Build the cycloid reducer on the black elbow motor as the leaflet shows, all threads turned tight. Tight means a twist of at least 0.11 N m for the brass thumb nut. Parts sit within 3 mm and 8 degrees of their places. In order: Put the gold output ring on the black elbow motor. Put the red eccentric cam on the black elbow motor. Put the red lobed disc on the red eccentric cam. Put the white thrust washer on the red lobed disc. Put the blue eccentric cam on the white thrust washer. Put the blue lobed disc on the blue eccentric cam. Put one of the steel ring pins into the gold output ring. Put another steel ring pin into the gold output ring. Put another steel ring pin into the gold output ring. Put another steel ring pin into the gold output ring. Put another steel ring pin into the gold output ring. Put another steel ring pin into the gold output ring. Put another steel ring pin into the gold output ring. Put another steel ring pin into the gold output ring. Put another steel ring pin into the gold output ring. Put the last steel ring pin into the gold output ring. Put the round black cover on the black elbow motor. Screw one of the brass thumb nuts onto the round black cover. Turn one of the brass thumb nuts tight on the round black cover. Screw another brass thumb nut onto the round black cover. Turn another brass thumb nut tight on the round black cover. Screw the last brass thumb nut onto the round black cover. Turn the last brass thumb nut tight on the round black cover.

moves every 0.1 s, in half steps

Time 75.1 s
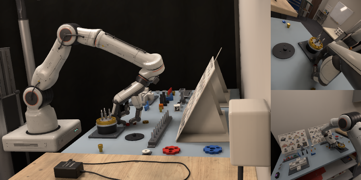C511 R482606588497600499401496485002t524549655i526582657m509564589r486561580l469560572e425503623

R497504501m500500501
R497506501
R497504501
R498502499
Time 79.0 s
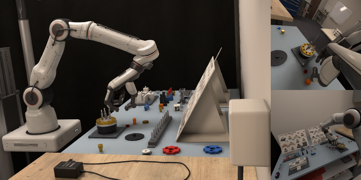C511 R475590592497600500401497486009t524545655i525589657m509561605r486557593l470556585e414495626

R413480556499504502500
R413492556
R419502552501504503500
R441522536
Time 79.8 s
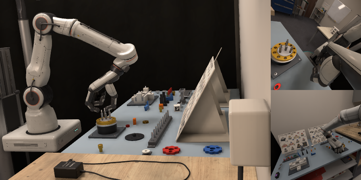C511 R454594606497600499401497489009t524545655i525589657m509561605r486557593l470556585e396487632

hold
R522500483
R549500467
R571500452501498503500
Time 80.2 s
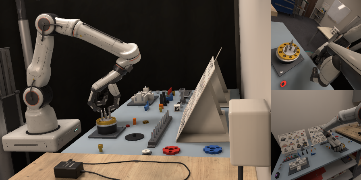C511 R459593603497600500401497489009t524545655i525589657m509561605r486557593l470556585e401489631

R585500443
R591502439
R585508443499496497500
R559538458
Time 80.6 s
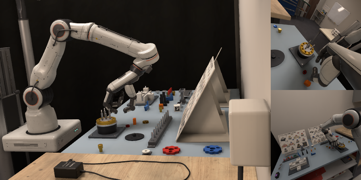C511 R477594591495600500401495487009t524545655i525589657m509561605r486557593l470556585e419498625

R532568477
R510568491
R500546500
R497520501
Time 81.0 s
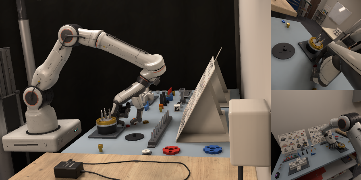C511 R482607587495600500401495487009t524545655i525589657m509561605r486557593l470556585e426504622

hold
hold
hold
Rt500503500i500497500
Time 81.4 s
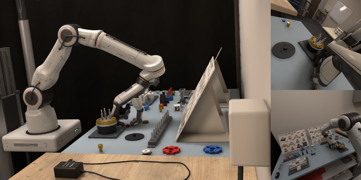C511 R482608587496600500401496486009t524545655i525589657m509561605r486557593l470556585e426503622

Rt500505500i500495500
Ri501495500
Rt500503500i501494500
Rt500502500i501494500
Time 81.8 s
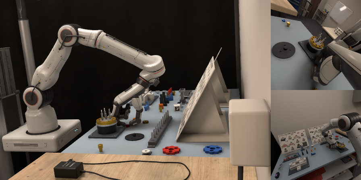C511 R482608587496600500401496486001t524549655i526583657m509561605r486557593l470556585e426503622

Rt500502500i500494500
Rt500498500i500499499
Rt501502498i501496497m500500499r499501499l500500499
Rt501506496i501493495m500500496r500500496l501500496
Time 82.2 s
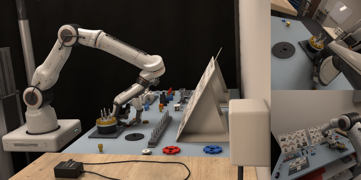C511 R482608587496600500401496486002t524548655i526581657m509561604r486557593l469556584e426503622

Rt501509496i501492496m500500495
Rm500500495r500500496l501501496
R498490499t501510496i502491496m500500495r500500496l501501496
R498476499500498500500m500500496r500500496
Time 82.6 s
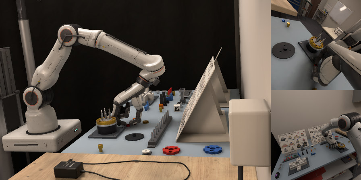C511 R482606587496600500401496486001t524548655i526581657m509562598r486557587l470557579e425503622

R496452498500482500500m500500496r500501496l500501497
R493432497500464500500m500500496r500501496l500501497
R484412491500448500500
R477398483500436500500m500500496r499501496l500501497
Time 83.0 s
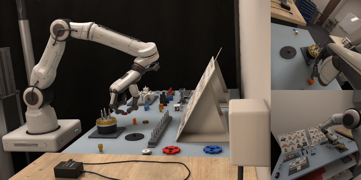C511 R480590586497600499410497456001t524549655i526581657m509562593r487558583l470558575e416497626

R472394479499432502500
R471394477497430501500m500501497r499502498l500501497
R471394477497430501500
R470394478499430502500m500502498r500502499
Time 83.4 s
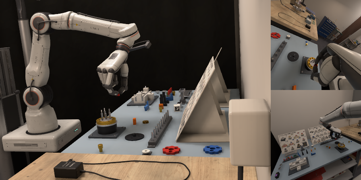C511 R474567581498600498445497417002t524549655i526581657m509563590r486559580l469559572e393487632

R471394477499428502500
R471394477498430499500
R471398477499430497500
R470406478499428497500
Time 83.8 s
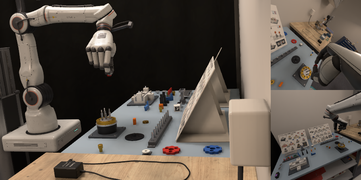C511 R468545576499600497497497400002t524549655i526581657m509564589r486560580l469559572e368484638

R472426479498428499500
R477446482499430497500
R482474486499436497500
R485494489499442497500
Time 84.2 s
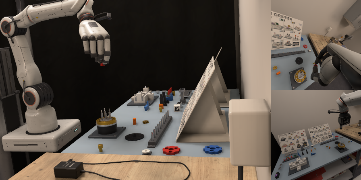C511 R463536573500600497547497412002t524549655i526581657m509564589r486560580l469559572e353487645

R491510492500446496500
R492522492500450496500
R493532495500456496500
R495538496502460496500
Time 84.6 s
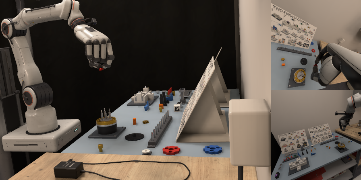C511 R462541571502600496576496435002t524549655i526581657m509564589r486560580l469559572e350488652

R497544497501460498500
R500552496501462498500
R499558497502462496500
R498560499502462496500
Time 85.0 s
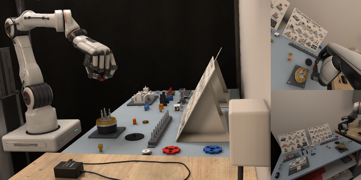C511 R461553571503600497592496460002t524549655i526581657m509564589r486560580l469559572e354488654

R499560497501464498500
R501562498503464499500
R500564500503462499500
R498568499503458499500
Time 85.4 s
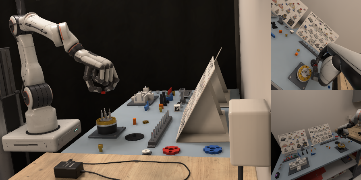C511 R461566571503600498599496489002t524549655i526581657m509564589r486560580l469559572e361486650

R498570499503456499500
R500572500501456498500
R500564500501464498500
R498554499502472501500
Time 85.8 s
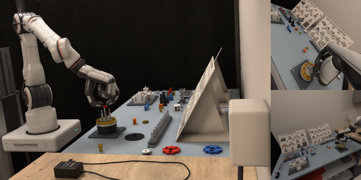C511 R461581571504600500598496519002t524549655i526581657m509564589r486560580l469559572e370484640

R498530499502484501500
hold
hold
Rt502510495i501492496r499501499
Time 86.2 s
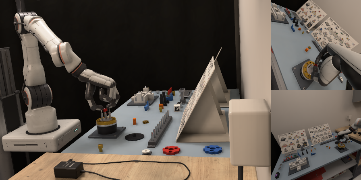C511 R461583571504600500597496523002t524549655i526581657m509564589r486560580l469559572e372484636

R500500500
R500504500498502499500
R503506499
R502506501
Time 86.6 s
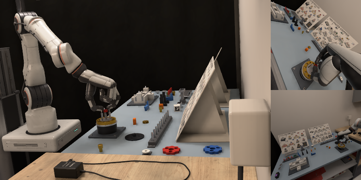C511 R462584571504600500597496522002t525549655i526581657m509564589r485561579l469559572e372484636

R500508500
R498508499
R500506500
R500504500
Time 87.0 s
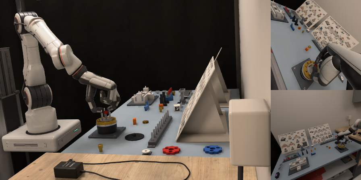C511 R462586571504600500597496522003t525549655i526581657m509564589r485561579l469559572e373484636

hold
R500502500
R500504500
hold
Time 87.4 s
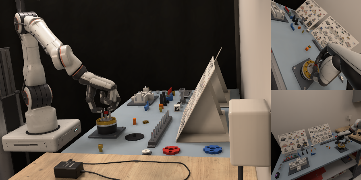C511 R462586571504600500597496522002t525549654i526582657m509564589r485561579l469559572e373484636

hold
R500500500
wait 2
R500502500
Rt499510496
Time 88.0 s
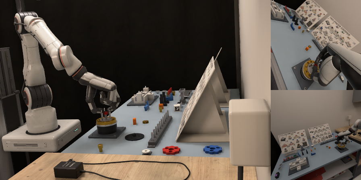C511 R462587571504600500597496522002t526549654i526582657m509564589r485561579l469559572e373484636

R500504500
hold
R500504500
hold
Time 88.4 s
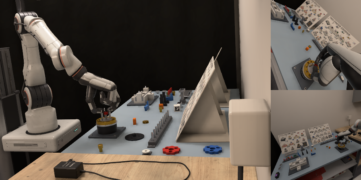C511 R462587571504600499597496522002t525549654i526582657m509564589r485561579l469559572e373484636

hold
R501502498
R502500496
hold
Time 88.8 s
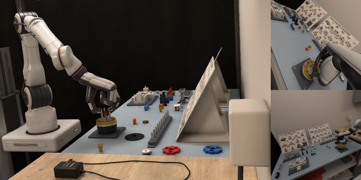C511 R462587571504600500597496522002t525549654i526582657m509564589r485561579l469559572e373484636

hold
hold
R501502498
R501504498
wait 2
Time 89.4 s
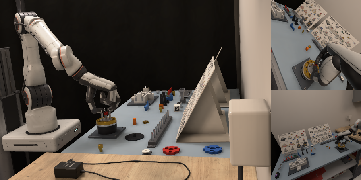C511 R462587571504600500597496522002t525549654i526582657m509564589r485561579l469559572e373484636

R501500498
R500496500
R500494500
R500492500
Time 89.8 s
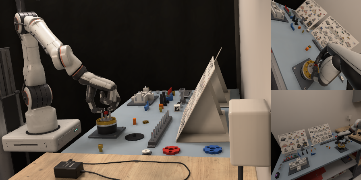C511 R462586571504600500597496522002t524549655i526582657m509564589r485561579l469559572e373484636

R500490500
R500490500
R500494500
hold
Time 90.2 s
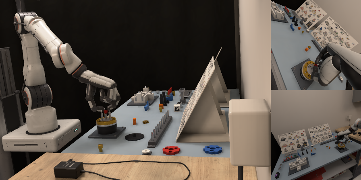C511 R462585571504600500597496522002t524549655i526582657m509564589r485561579l469559572e372484636

hold
R499474497
R497454492500504500500
R489464469500518500500
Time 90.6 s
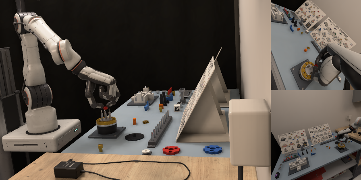C511 R462580570505600499598496521002t524549655i526582657m509564589r485561579l469559572e371484638

R482494445500530500500
R478526430502530501500
R476552424502528501500
R476562424500526500500
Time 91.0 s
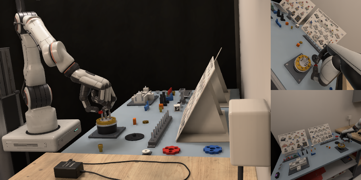C511 R457584556504600500600496500002t524549655i526582657m509564589r485561579l469559572e374484634

R475564426497524501500
R477568431497526501500
R479570441497526501500
R485568463496520500500
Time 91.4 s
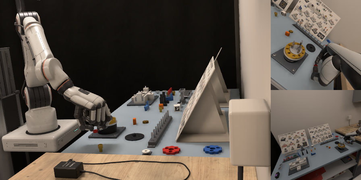C511 R452598541503600500598497481002t524549655i526582657m509564589r485561579l469559572e378485623

R492558483496514500500
R497532497
R499510502
hold
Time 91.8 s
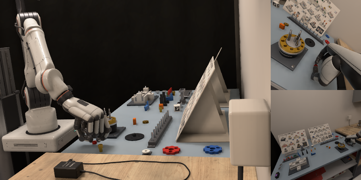C511 R451606538503600499597497475002t524549655i526582657m509564589r485561579l469559572e380486620

R499498502498500499500
hold
R499500502
hold
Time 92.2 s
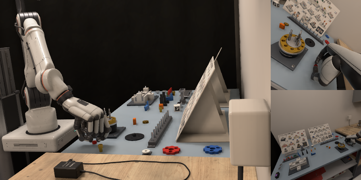C511 R451606539504600498597496475002t524549655i526582657m509564589r485561579l469559572e380486621

R501504503
R503506503
R501506503
R500504500
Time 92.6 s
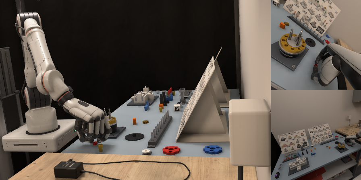C511 R452607539503600498597496475002t524549655i526582657m509564589r485561579l469559572e380486620

R500502500
hold
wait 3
R499502502t502508496i501493496
Rt502506497i501494497
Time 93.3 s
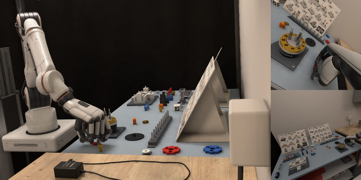C511 R452608539504600498597496475002t524549655i526582657m509564589r485561579l469559572e380486620

R500502500i501495498
Rt501505498
Rt500504498i500496498
Rm500500501r500500501l500500501
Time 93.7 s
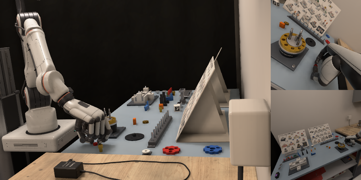C511 R452608539504600498597496475002t525549654i526582657m509564589r485561579l469559572e380486619

Rt500503499i500497499
Rt500501500i500499500r500500499
Rt500499500i500501500m500500499r500500499l500500499
Ri500502500m500500499
R499500502t500497500i500503500
Rt500497500i500503500l501500500
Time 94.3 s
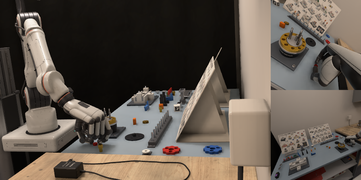C511 R452608539503600498597496475005t524548654i526584657m509564589r486560579l468559572e380486619

Rt500496500i499505500m500498507r500500505l501500504
Rt500498500m500499508r500498505l501498505
Rm500499508r500497510l501497509
Ri500501499m500500509r500499506l501499504
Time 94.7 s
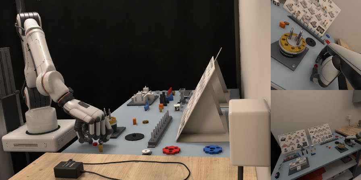C511 R452608539504600498597496475010t524544654i525588657m509562596r486558585l469557577e380486619

Rm500500503r500500505l502497505
Rm500500503r500500503l501499504
R499494502m500500503r500499504
R499482502m500500503r500500503
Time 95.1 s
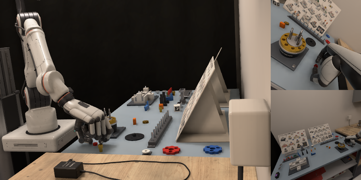C511 R452608539503600498597496475010t524544654i525589656m509562601r486558592l470555583e380486620

R500470500m500500503r500500502l500500501
R500466500m500500502r500500501
R499468502
R500480500
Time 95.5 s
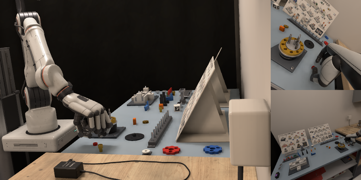C511 R452601539504600498597496475010t524544654i525589656m509561605r486557594l469555584e379485623

hold
hold
hold
R499498502
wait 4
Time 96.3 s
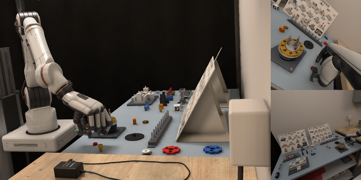C511 R452601539504600498597496475010t524544654i525589656m509561605r486557594l469555584e378485623

R499480502500506500500
R499462502500516500500
R495460502498530499500
R491468501500540500500
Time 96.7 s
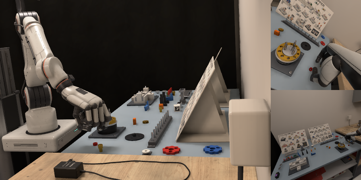C511 R452595539504600498593496463009t524544654i525589656m509561605r486557594l469555584e376485630

R489474500500540500500
R487480499500538500500
R483486499499536502500
R483488499499532502500
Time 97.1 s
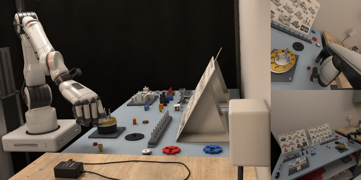C511 R449590539503600497578496438010t524544654i525589656m509561605r486557594l469555584e371484638

R481490498499530502500
R479494498499530502500
R479496498499528502500
R479498498499526502500
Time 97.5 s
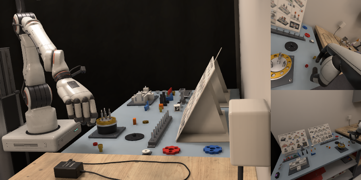C511 R445589538503600497562496422009t524544654i525589656m509561605r486557594l469555584e368485643

R479496498499526502500
R477496497499526502500
R475498498499528502500
R475498498499530502500
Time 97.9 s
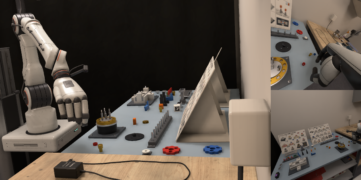C511 R440588538503600496545495411009t524544654i525589656m509561605r486557594l469555584e366485646

R473496497500534504500
R469496496500538504500
R464496493499546502500
R455494494499556502500
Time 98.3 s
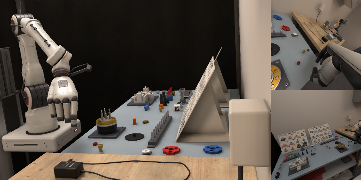C511 R433587537502600496517496401009t524544654i525589656m509561605r486557594l469555584e364485647

R447494492500568504500
R443496491500578504500
R449508491501582503500
R459522493501580503500
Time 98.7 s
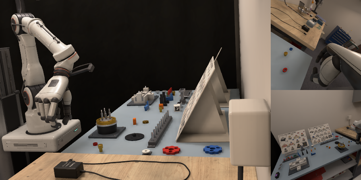C511 R422587535501600496461497408009t524544654i525589656m509561605r486557594l469555584e367485642

R476532496502566505500
R489536500502546505500
R496524500502524505500
hold
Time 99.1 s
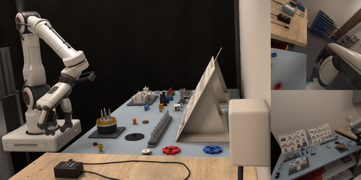C511 R418593535498600497431496428009t524544654i525589656m509561605r486557594l469555584e376484632

R500500500
R499502502
R504502502500500500500
R524504504
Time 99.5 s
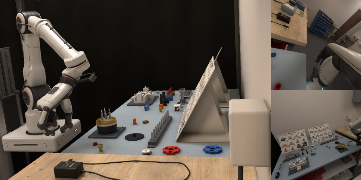C511 R419593535498600497431496428009t524544654i525589656m509561605r486557594l469555584e377484632

R549506508500502500500
R572510509
R589514510502502501500
R599516512
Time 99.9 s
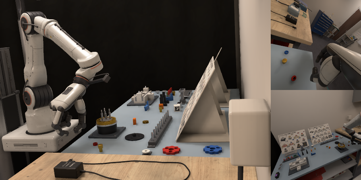C511 R433596537497600497430496429009t524544654i525589656m509561605r486557594l469555584e386486625

R597520513501502498500
R576534511
R553548508
R527546503
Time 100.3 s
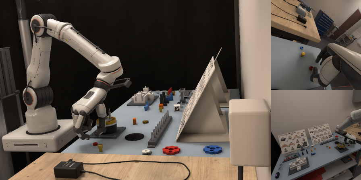C511 R450603539496600497429495430009t524544654i525589656m509561605r486557594l469555584e399490619

R508538501
R497520501
R496504500501500498500
hold
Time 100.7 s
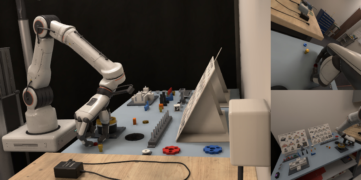C511 R452608539497600497429496430009t524544654i525589656m509561605r486557594l469555584e401491617

hold
R498498499
hold
R498498499
